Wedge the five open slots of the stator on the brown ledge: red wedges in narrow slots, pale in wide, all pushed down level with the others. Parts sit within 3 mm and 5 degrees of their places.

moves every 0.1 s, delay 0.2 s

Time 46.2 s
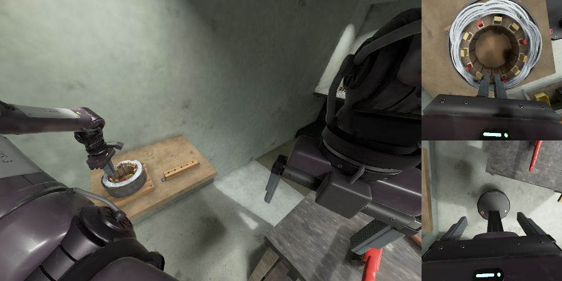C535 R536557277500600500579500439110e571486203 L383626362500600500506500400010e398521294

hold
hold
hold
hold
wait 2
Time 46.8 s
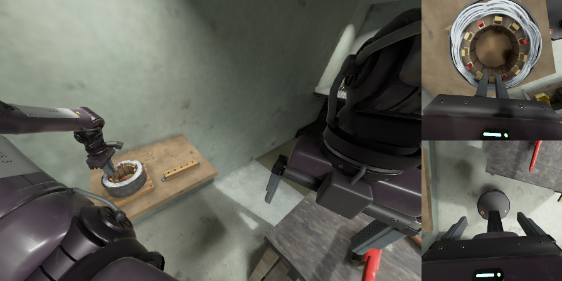C534 R536558277500600500579500439110e571486203 L382624363500600500506500400016e398520294

L500501499
L500494499
L501485498
L502472496
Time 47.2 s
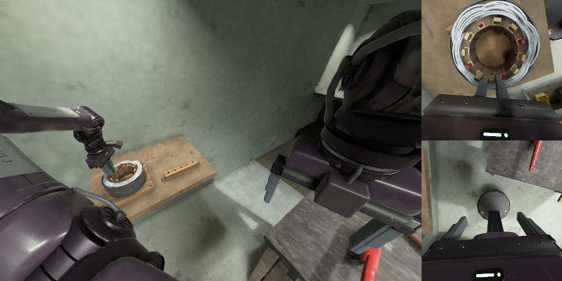C534 R536558277500600500579500439110e571486203 L382623363500600500506500400016e398520294

L503460495
L505452492
L508449489500500500540
L508451488500500500540
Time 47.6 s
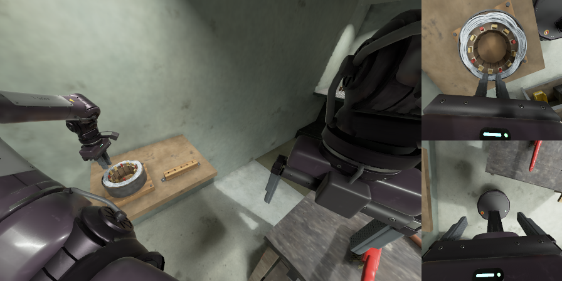C534 R536558277500600500579500439110e571486203 L383607361500600500506500400016e401512290

L507456489500500500540
L506469492499500499540
L504480495499500499540
L501491497500500500531
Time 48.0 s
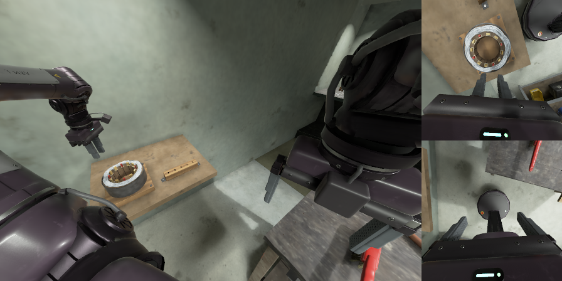C534 R536558277500600500579500439110e571486204 L386589357500600500506500400039e406504284

hold
hold
hold
hold
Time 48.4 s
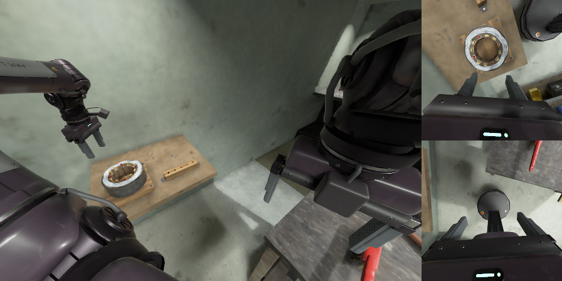C534 R536558277500600500579500439110e571486204 L387587357500600500506500400070e407503283

hold
hold
hold
hold
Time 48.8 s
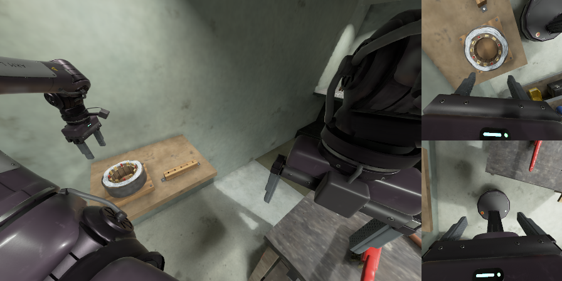C534 R536558277500600500579500439110e571486204 L387587357500600500506500400070e406503283

hold
hold
hold
hold
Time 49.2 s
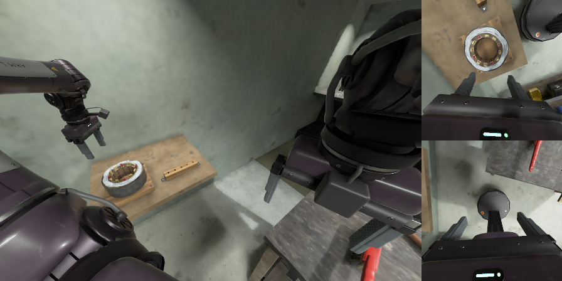C534 R536558277500600500579500439110e571486204 L387587357500600500506500400070e407503283

done
